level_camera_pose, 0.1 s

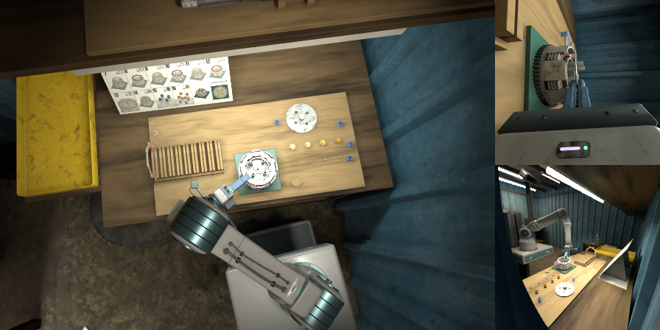R -5 1036 156, 76 13 64, 11 -99 8, 2. Base. Camera 1128, 0 98 19, 100 0 0
R499759289576513564511401508002 B500500500

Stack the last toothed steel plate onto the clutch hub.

R499759289576513564511401508016
